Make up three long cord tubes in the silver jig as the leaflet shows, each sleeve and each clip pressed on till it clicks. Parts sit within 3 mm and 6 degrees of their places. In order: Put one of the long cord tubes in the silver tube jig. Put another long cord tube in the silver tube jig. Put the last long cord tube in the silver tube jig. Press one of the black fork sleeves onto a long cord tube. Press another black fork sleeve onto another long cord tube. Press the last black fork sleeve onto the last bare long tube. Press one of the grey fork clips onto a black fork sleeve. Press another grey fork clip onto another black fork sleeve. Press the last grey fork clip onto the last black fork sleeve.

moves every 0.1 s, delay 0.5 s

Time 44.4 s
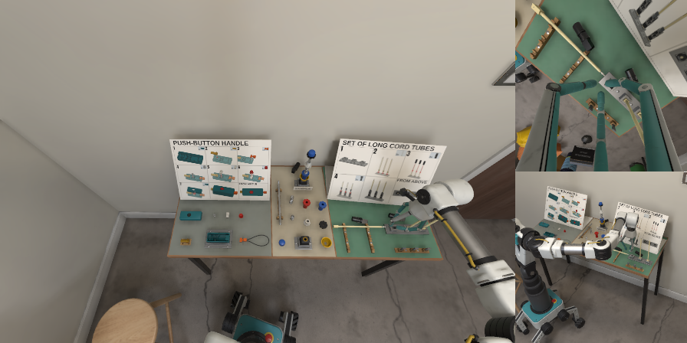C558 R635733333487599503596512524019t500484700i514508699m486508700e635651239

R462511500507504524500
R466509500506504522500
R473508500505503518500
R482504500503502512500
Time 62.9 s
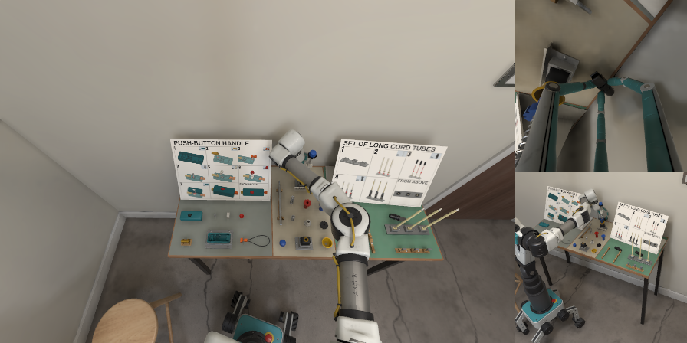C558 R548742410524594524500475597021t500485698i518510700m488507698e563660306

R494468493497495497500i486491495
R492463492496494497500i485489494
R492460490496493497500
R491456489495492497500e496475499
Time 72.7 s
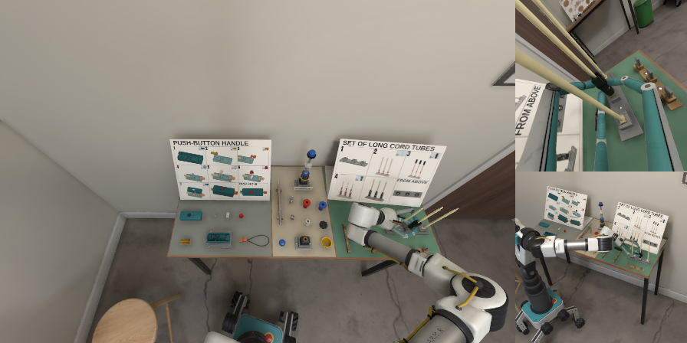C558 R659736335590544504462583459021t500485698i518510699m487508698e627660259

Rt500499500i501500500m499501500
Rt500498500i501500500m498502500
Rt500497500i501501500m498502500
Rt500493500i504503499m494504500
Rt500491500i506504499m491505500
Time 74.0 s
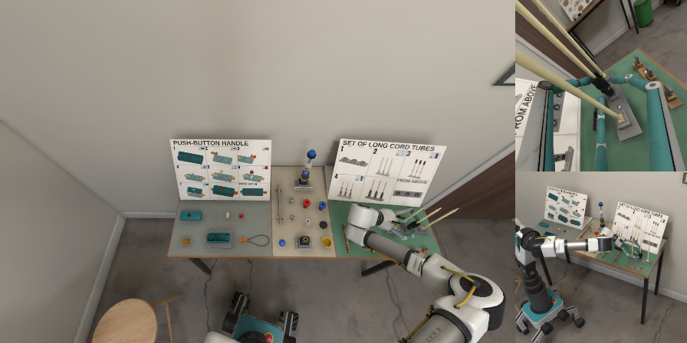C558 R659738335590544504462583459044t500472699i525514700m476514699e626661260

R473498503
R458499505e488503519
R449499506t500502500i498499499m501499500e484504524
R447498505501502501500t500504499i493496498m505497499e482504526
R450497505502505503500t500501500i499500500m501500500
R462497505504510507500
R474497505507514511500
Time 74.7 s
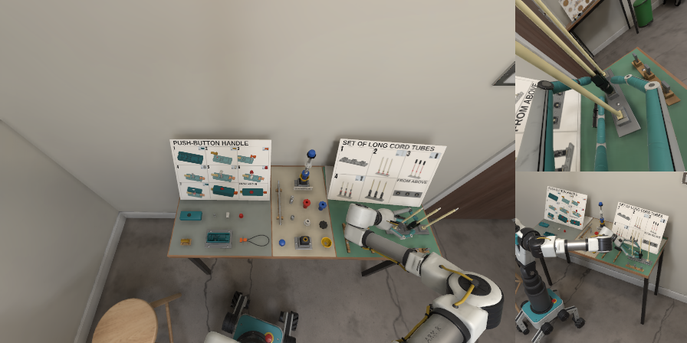C558 R654738336590544504462583459044t500472699i525514700m476514699e625662263

R484497504508518513500m499500500
R488496503509519514500
R490496503509519514500e496491505
R491495502509519514500e497487505
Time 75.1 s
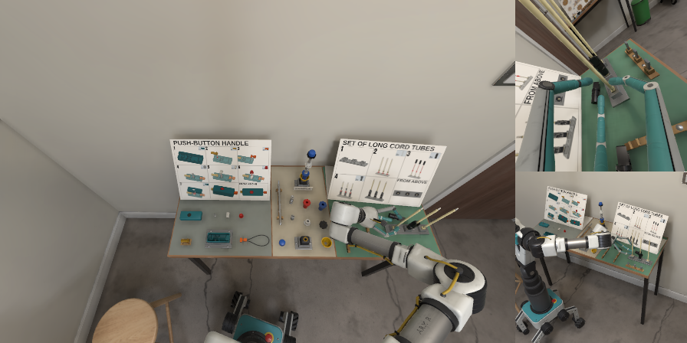C558 R640738338590544503460583460037t500474699i521512699m479512699e621663269

R491494502510519514500e498484504
R491495502510519515500e500483501
R491495502510519515500e500486501
R491495501509520515500e502491498
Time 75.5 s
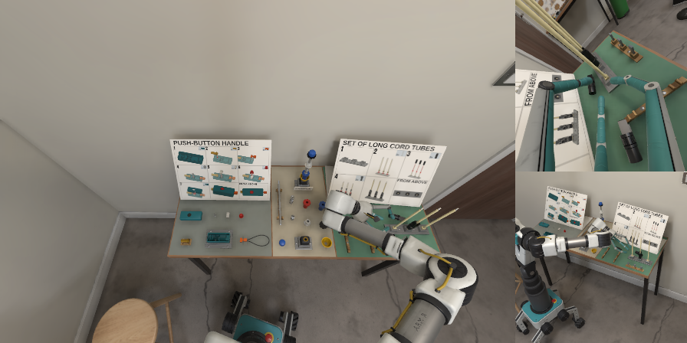C558 R633739338583556492444579475041t500473699i523514700m477513699e618664272

R491495500509520514500e504496495
R492496500509519514500e506499492
R493496500510519514500e507500491
R493496500510519515500
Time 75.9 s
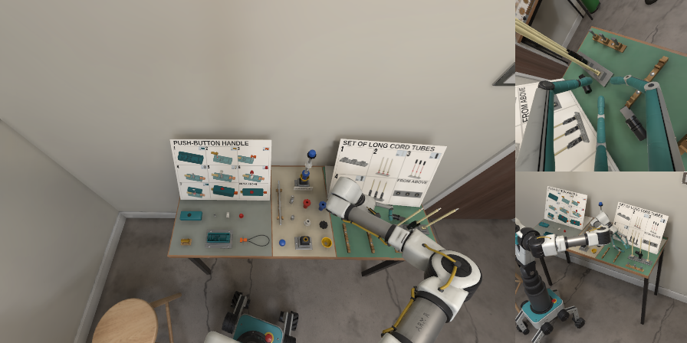C558 R629739339569571482428570499041t500473699i523514700m477513699e618658273

R493496500510519515500
R494496500509519515500
R494496499509519514500
R494496499509520514500
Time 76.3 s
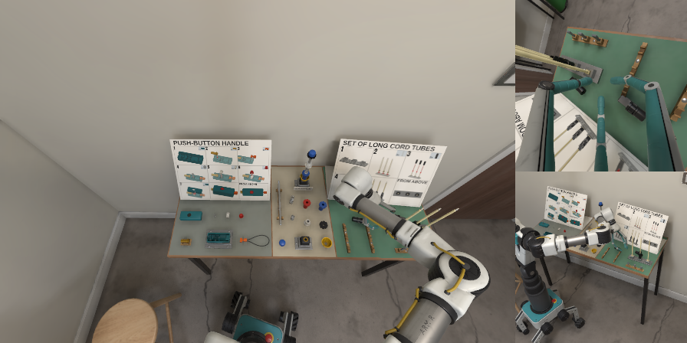C558 R626739338552582477420556522041t500473699i523514700m477513699e619656271

R494497499509519514500
R494497499510519514500
R495498498510519514500
R495498498510520515500
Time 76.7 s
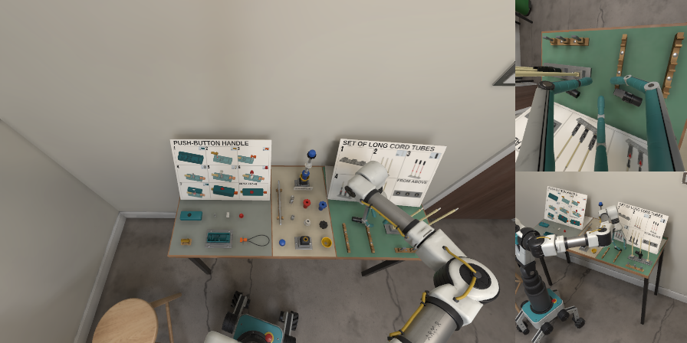C558 R623739339533592477420540544041t500473699i523514700m477513699e622657267

R495498498509519515500
R495498498509519515500
R496499498509519514500
R496499498510519514500
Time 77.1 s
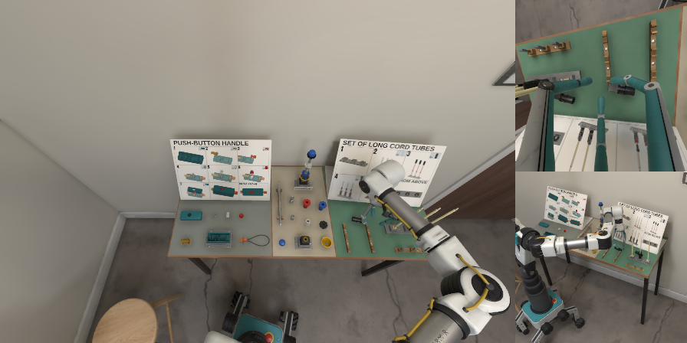C558 R620739339516597481425525562041t500473699i523514700m477513699e625657263

R496499498510519514500
R497500498510519514500
R497499498509519515500
R497500498509520515500
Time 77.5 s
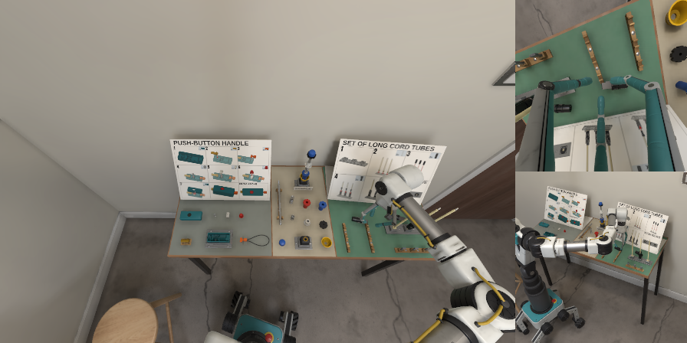C558 R617739339494599491440504580041t500473699i523514700m477513699e630660253

R498501499510520515500
R497501499510519514500
R498501498510519514500
R498502499510519514500
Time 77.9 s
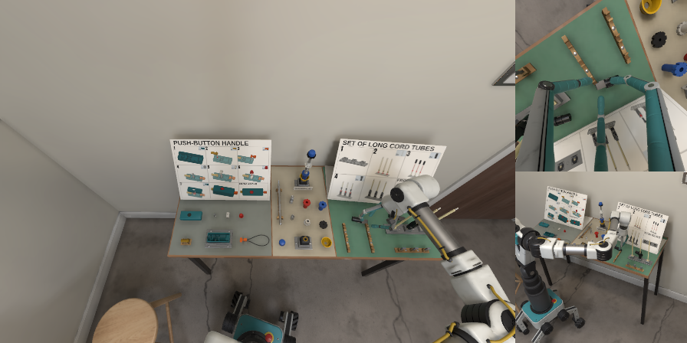C558 R615739340481598503456489589041t500473699i523514700m477513699e633661246

R499502499510519515500
R498503499509519514500
R499502499508517513500
R499501499507514510500
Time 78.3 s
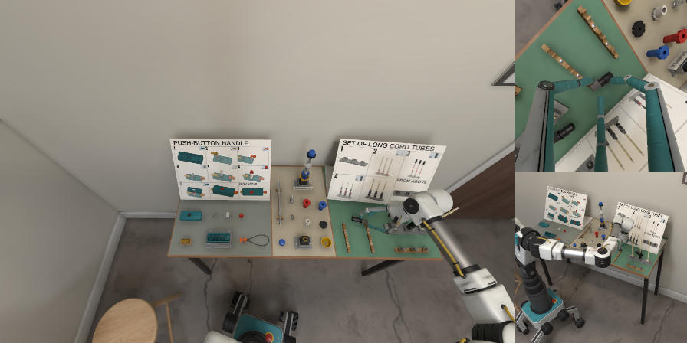C558 R614739341467593518479474594041t500473699i523514700m477513699e636664235

R499501499505509507500
hold
hold
hold
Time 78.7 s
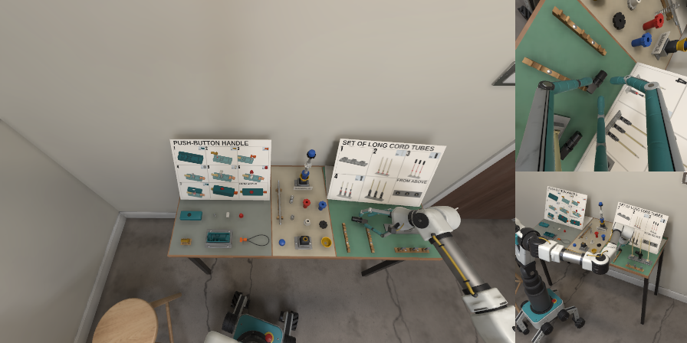C558 R613740342459584535504463593041t500473699i523514700m477513699e638666225

hold
R497505502
R495512504
R494517506
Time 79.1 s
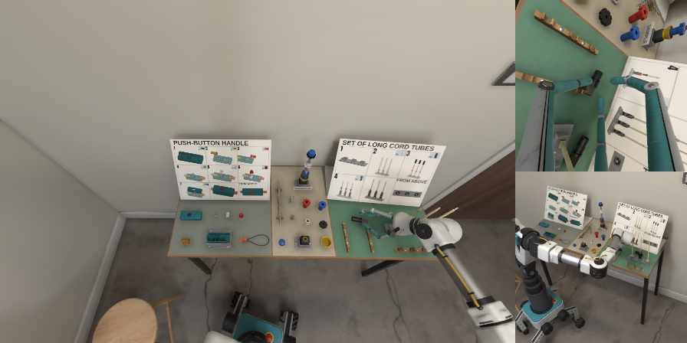C558 R613740343457578545519459589041t500473699i523514700m477513699e638666219

R494518505
R495516504500500499500
R495513503
hold
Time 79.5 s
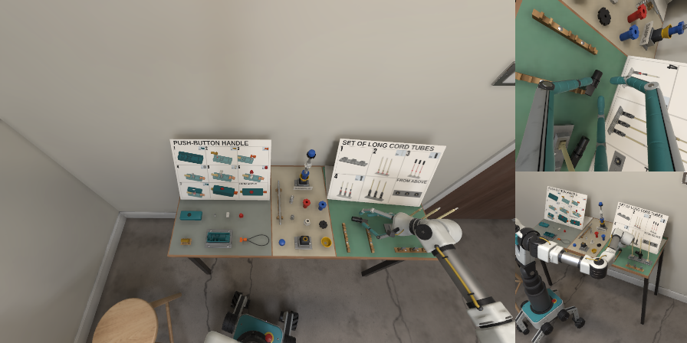C558 R612741344456577546520458589041t500473699i523514700m477513699e638667219

hold
R499500500
Rt500502500i497498500m502499500
Rt500504500i495497500m504498500
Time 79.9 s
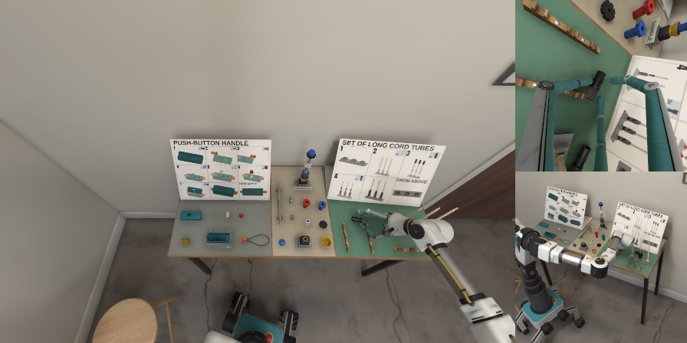C558 R611747345457578546519458589041t500473699i523514700m477513699e638669222

Rm504498500
Rt500504501i495497500m504498500
Rt500504501i495497500m504498500
Rt500505500i495497500m504498500
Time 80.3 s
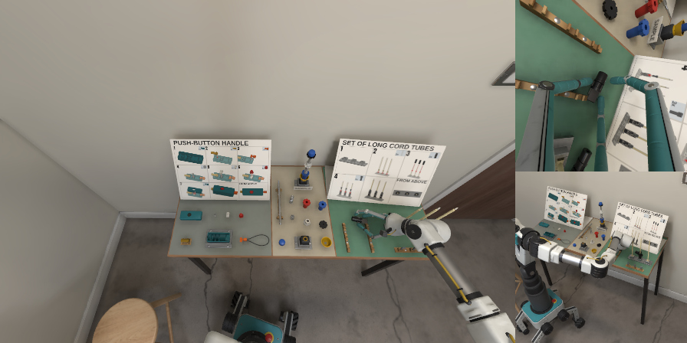C558 R611749346457578546519459589040t500474699i523513700m477513699e638670223

Rt500506500i495497500m504497500
Rt500502500i499499500m500499500
Rt500505498i494496497m506496498
Rt500509496i488493495m511493495
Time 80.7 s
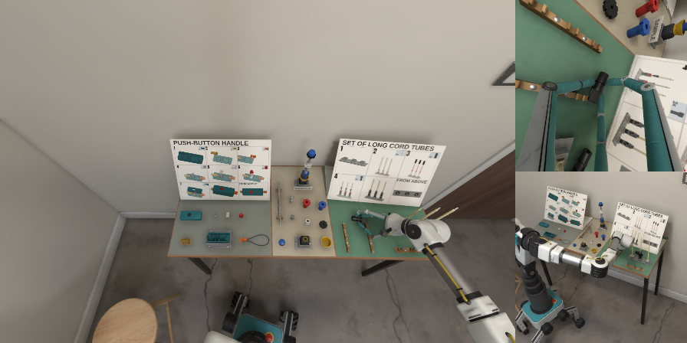C558 R611749346457578546519459589028t500479700i517510700m482511699e638670223

R498498500t500512495i486491494m515491494
R498495502i488491495m513491495e500497505
R498491504t500511497
R499487505i490491496m511490496
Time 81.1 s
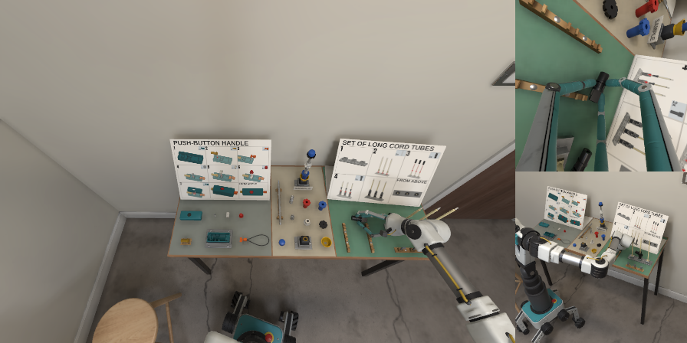C558 R611749346457578546519458589024t500481700i514509700m483511700e638670223

R500484503
R502481500
R503480497i492492497m509489496
R502484497
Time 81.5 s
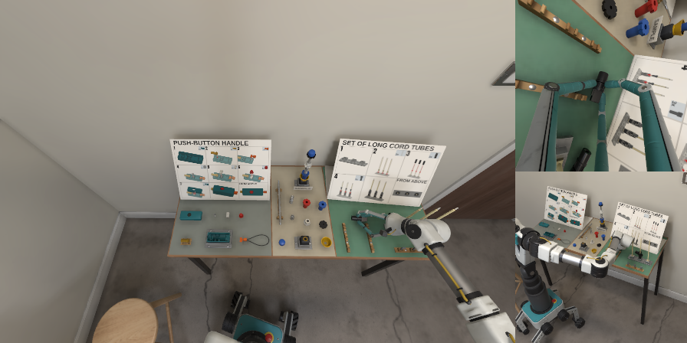C558 R610748346457578546519458589019t500483699i511508698m486511699e638670223

hold
hold
hold
hold
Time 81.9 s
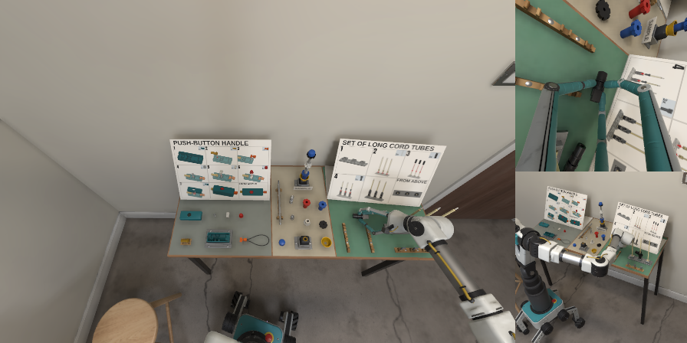C558 R611743347457578546519458589019t500482699i510507698m487510699e638667223

R500490500501498496500i493492497m509488496
R501482500502496492500
R503470501503494486500
R505462502503493482500
R507456502504492479500i494491497m509489496
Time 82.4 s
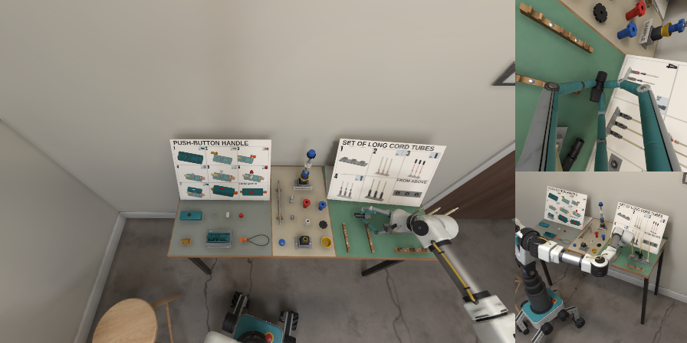C558 R612741346457578546519458589019t500482699i510507699m486510699e638667222

R508454502504492478500
R511453501504492477500
R512453501504491477500e501485499
R515453501504491477500i495492497m508489496
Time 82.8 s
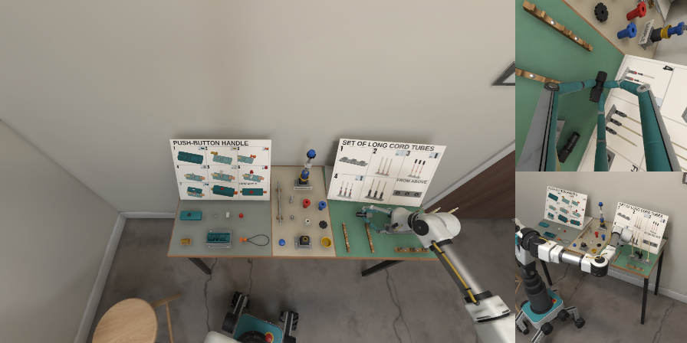C558 R613735347462581546511455589019t500481699i510507699m486509699e638664222

R517453500504491477500
R520453500504491477500
R523454499505491477500
R527455498505491477500
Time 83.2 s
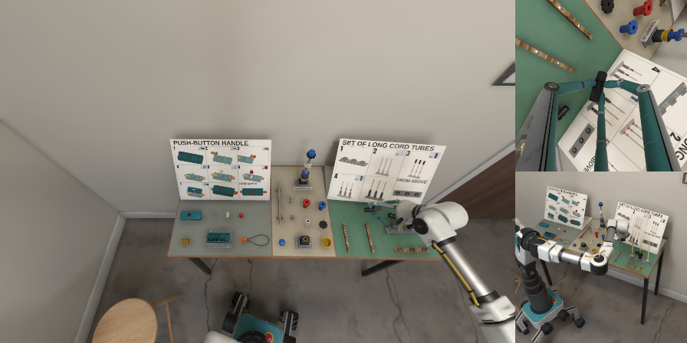C558 R617724348476585546494451587019t500481699i510506699m486509699e638662222

R531456496505491477500i496492497m507488496
R536459494504491476500
R540462492504492476500
R544466489504492477500
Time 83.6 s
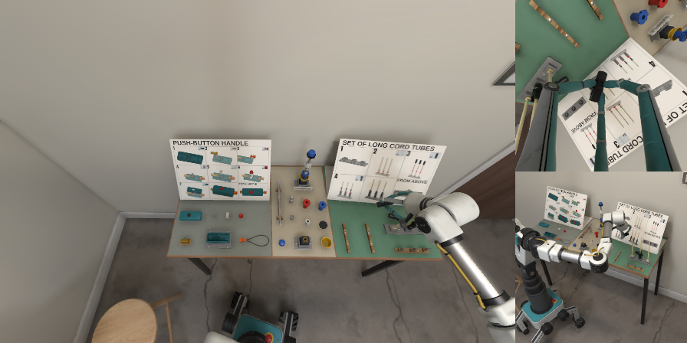C558 R624707348495587549471452582019t500481699i510506699m486509699e639656221

R548470485505492477500i497491498
R551476481505491477500e500500466
R552483478505491477500
R551489475504491477500t500509497i500495499m504493498
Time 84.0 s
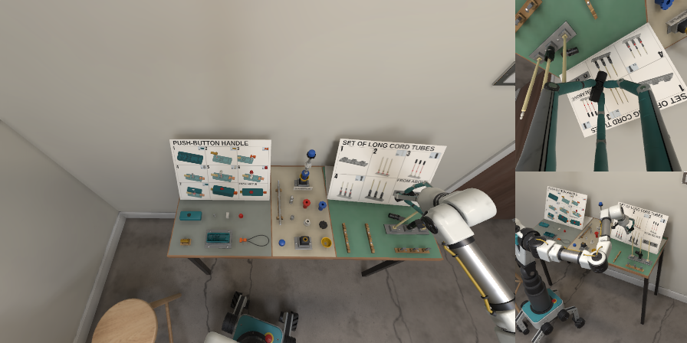C558 R634695347510584554453456577019t500481699i510506698m486508699e639654219

R548495474504492478500
R541498475504493480500t500510497
R531500479503494484500i499500500m506492497
R519500486502496489500
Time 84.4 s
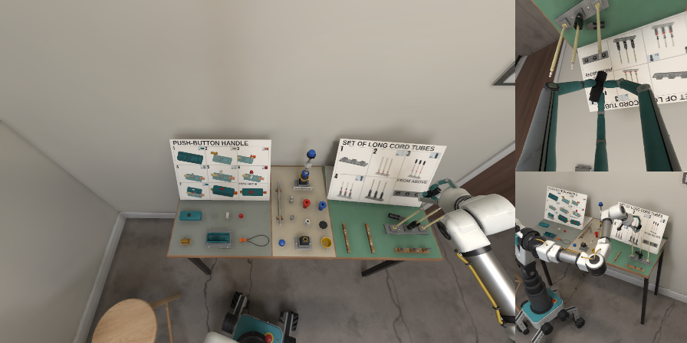C558 R651685344525577559436467570019t500481699i511506699m486508699e639654212

Rt500510497i498500499m507491496
R502499497i497499499m508490496
Ri497499499m509489496
Rt499510497
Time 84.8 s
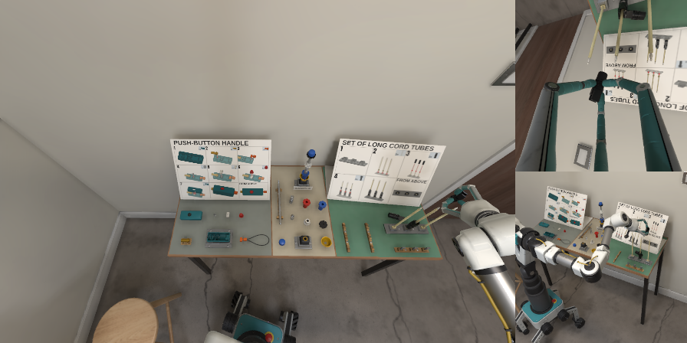C558 R669683337537565566423482561019t500482699i511503698m485509699e638656198

Ri497499499
Ri496499499
R498500500497500500500t499511497m510488495
R498502500494501499500
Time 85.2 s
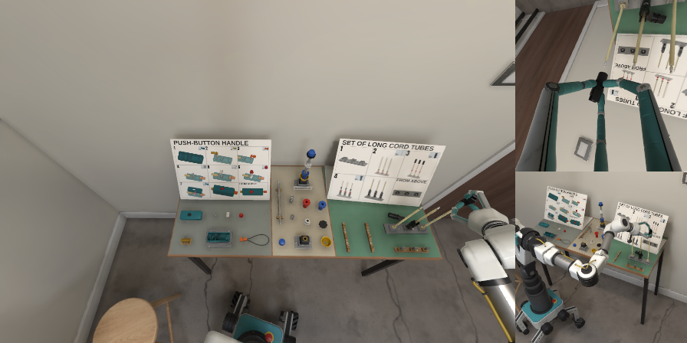C558 R673683334540562568420487559018t500483699i511504698m485509699e637656195

R498503500492501499500t499511497
R498504500492501499500t499510497
R498507499494501500500t499510497i496498499m511488495
R499511499t499511497
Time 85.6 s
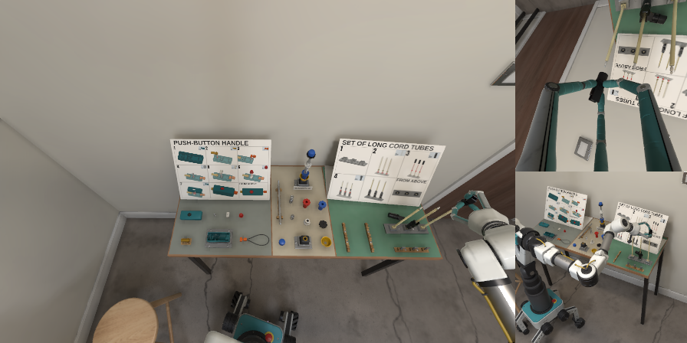C558 R673683334540562568420487559018t500483699i510505698m484509699e637656195

R499514499t499511497m511487495
R499515499
R498517499
R498520499
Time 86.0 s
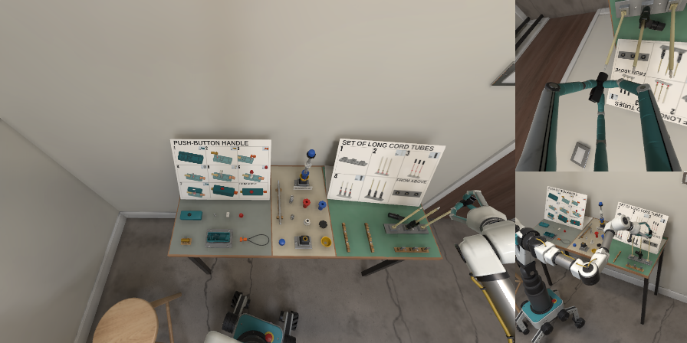C558 R673685334541567562421493560017t500484699i510505698m484509699e638656199

R498529500
R499539499
R499549499
R499556499
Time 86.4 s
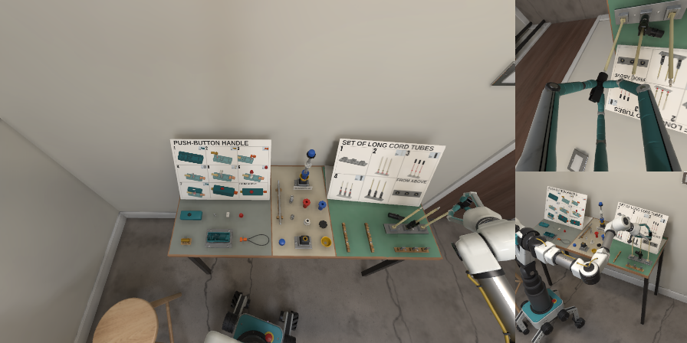C558 R673690334541568561421494561017t500484699i510505698m484509699e638657199

R499559499
R499561499
R498558499
R498554499
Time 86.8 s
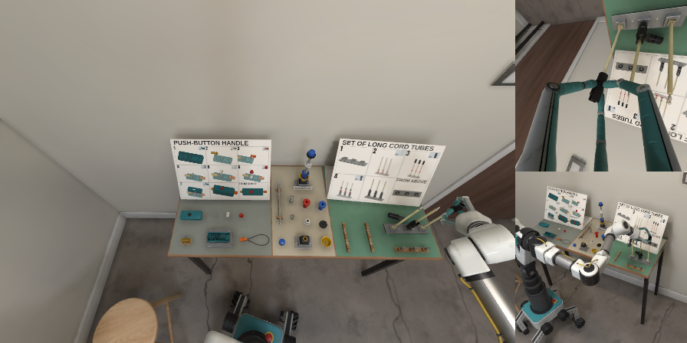C558 R673700334541568561421494561017t500484699i509505698m484509699e638658198

R498543500t499510497i496499499m512488494
R498533499
R499524499e501503506
R498519499
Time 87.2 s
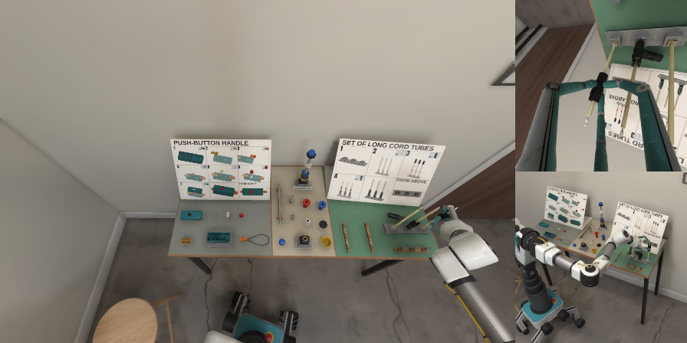C558 R673719334541568560421494561017t500484699i509505698m484509699e638662199

R499512500
hold
hold
hold
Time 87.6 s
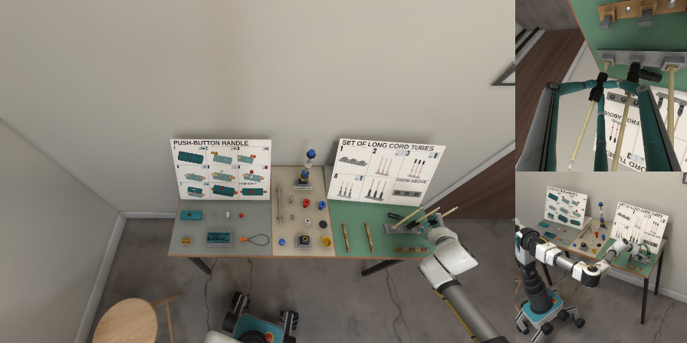C558 R673733334541568561421494561017t500484699i509506698m484509699e638664200

hold
hold
Rt500505499i498500500m506494498
Rt500501500i500500501m500500501
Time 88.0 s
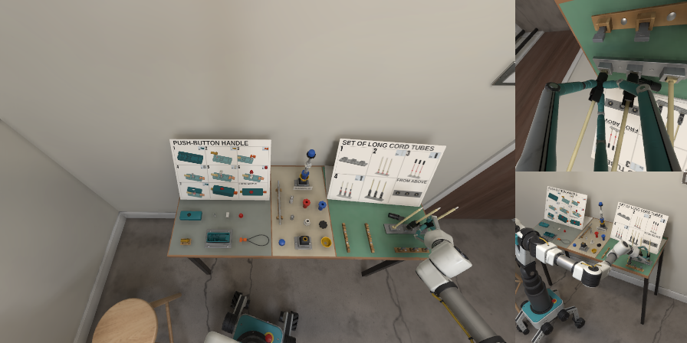C558 R673737333541568561421493561017t500484699i509506698m484509699e638664201

Rt500499500i501500500m499500500
Rt500498499i502501499m499500499
Rt500498500m499500499
Rt500498500i503502500m498501500
Rt500492500i511507501m492504500
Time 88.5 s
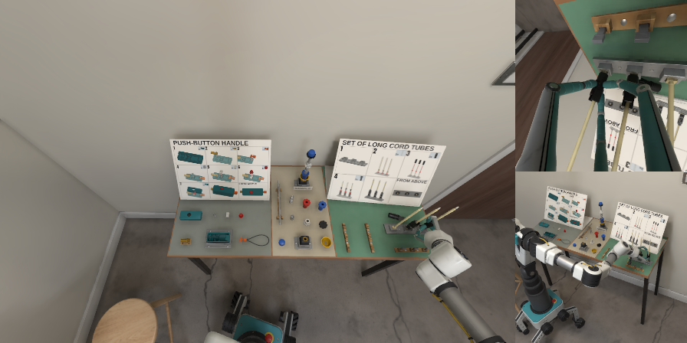C558 R673737333541568561421494561018t500483699i509506698m484509699e638664201

Rt500492500i512507501
Rm496502500
Rt500498501i504502501
R499499499500498500500
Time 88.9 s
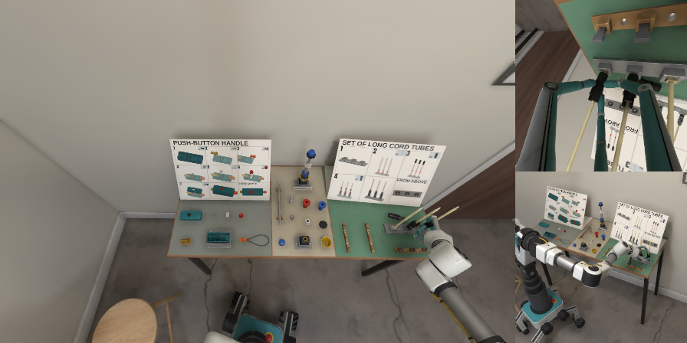C558 R673737333541568561421493561022t500481699i511507698m482510699e638664201

R500499499499494500500
R502499499498489500500
R503498499497484500500
R504498499496480500500
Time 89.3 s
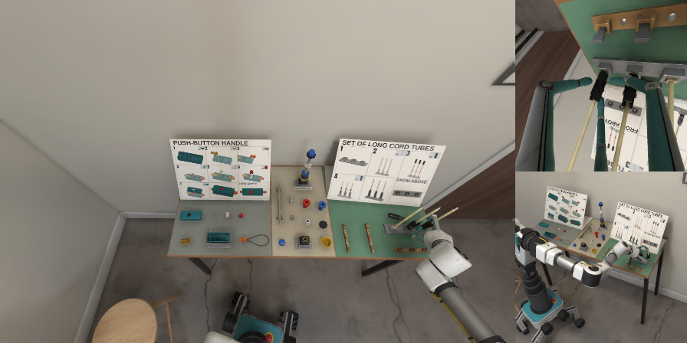C558 R673737333541568561421493561042t500472699i523514699m475514699e638664201

R504498498496478500500
R504498499496477499500
R504497499497477499500
R503498500497477499500
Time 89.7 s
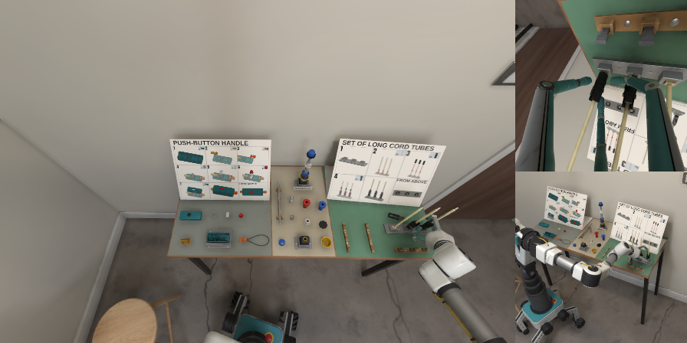C558 R673738334535569563415494553043t500472700i524514700m476514699e638663200

R502498501496477499500
R501498501496477498500
R501497502496477498500
R500497501497478498500
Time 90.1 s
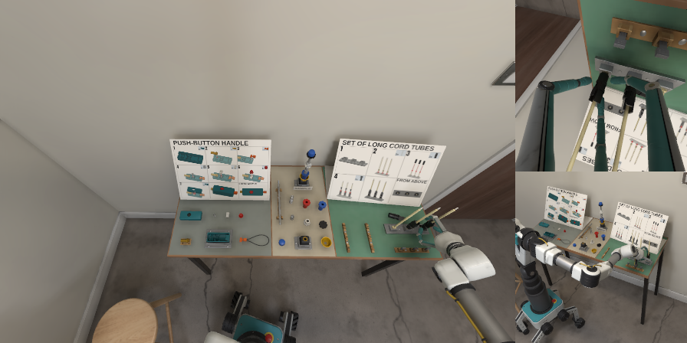C558 R674738333521572566406497534043t500472700i524514700m476514699e638662198

R499497502498481499500
R498497501498486499500
hold
hold
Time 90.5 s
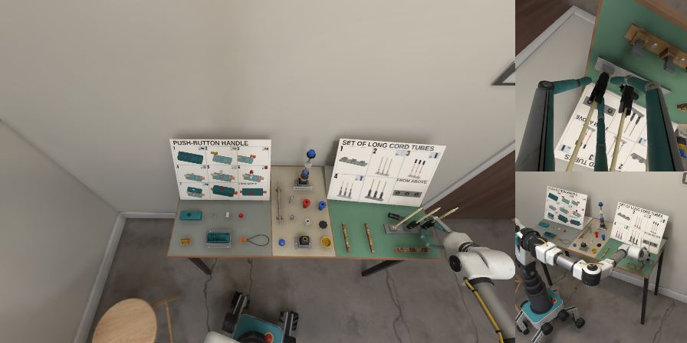C558 R675738334504575566400499507043t500472700i524514700m476514699e638661202

hold
Rt500505500i496497500m504498501
hold
Rt500506500i495497500m504498500
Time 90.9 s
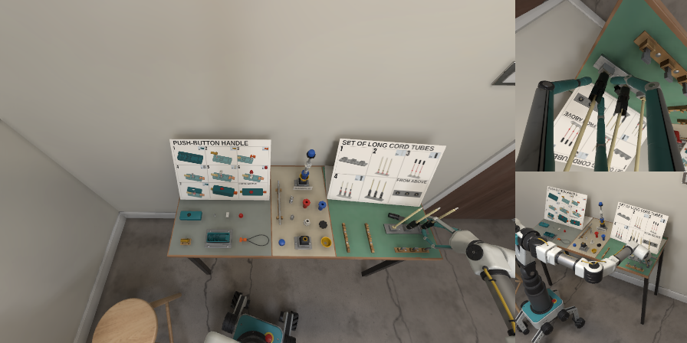C558 R674738334494576565400500490043t500472700i524514700m476514699e638661206

Rt500505500i495497500m505497500
Rt500505500i495497500m505497500
Rt500505500i495497500m505497500
Rt500501500i499500500m505497500
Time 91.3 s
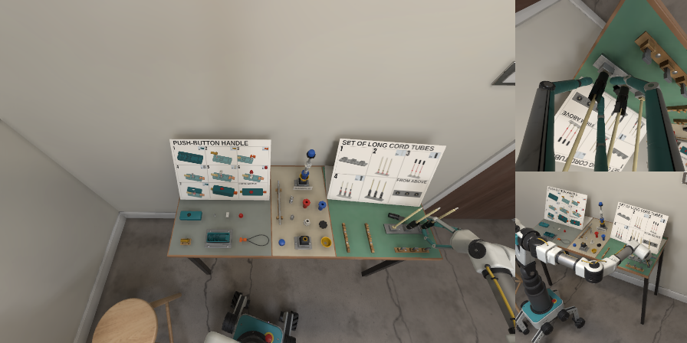C558 R674738334493577564401500488038t500475700i522513700m477513700e638661207

Rt500504498i495497498m506497498
Rt500508497i490494496m510494496
Rt500512496i485491494m514492494
R498498500500502500500i486491495m512492495
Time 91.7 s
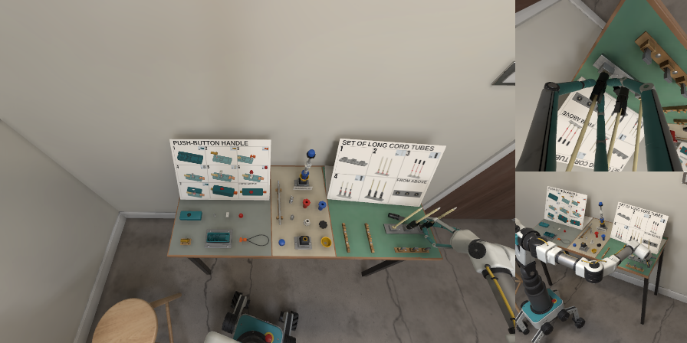C558 R674738334493577564401500488026t500481700i516509700m483510700e638661207

R498498500500507500500i487491495
R497497500500513500500
R496497500500518500500i488491495
R495497501501522500500
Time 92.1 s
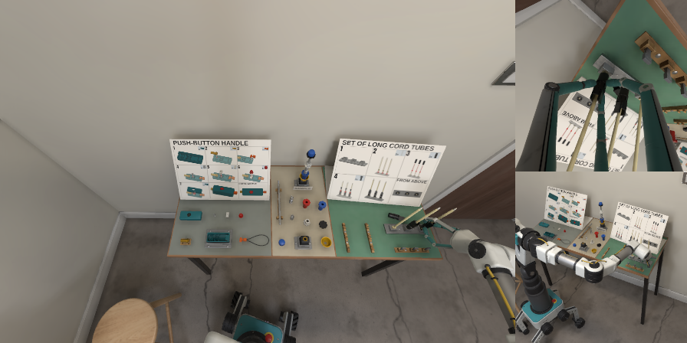C558 R674738334493577564401500488022t500482699i515509699m485509699e638661207

R494498502501524500500
R493498503501524500500
R494497503501525500500
R494497503501525500500
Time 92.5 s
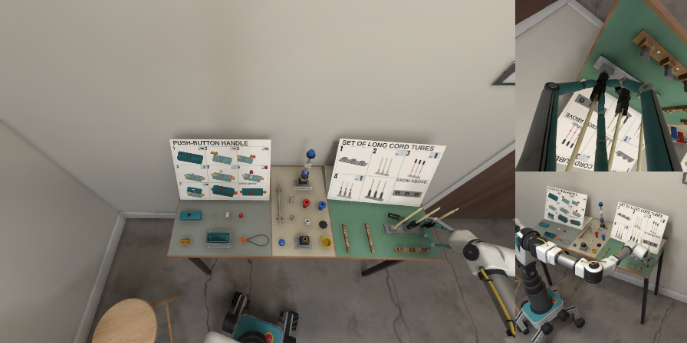C558 R674738334500577564400500500021t500483699i514509699m486509699e638661204

R495498503501525499500i489490496e501502511
R496497504501523499500
R497497504502520499500
R498497503502515500500
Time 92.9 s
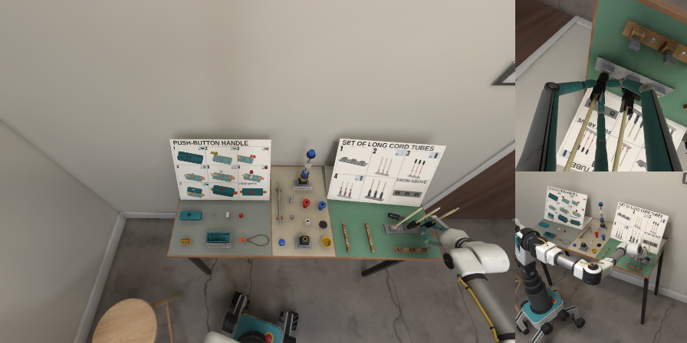C558 R674738334516577561403500526021t500483699i514509699m486508699e638661203

hold
hold
Ri488490495m510491495
hold
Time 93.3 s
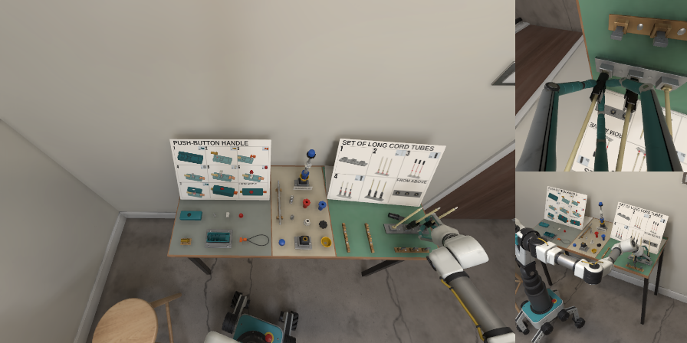C558 R674738335530577556412500547021t500483699i515509699m486508699e638662205

R500498500500500499500
hold
hold
hold
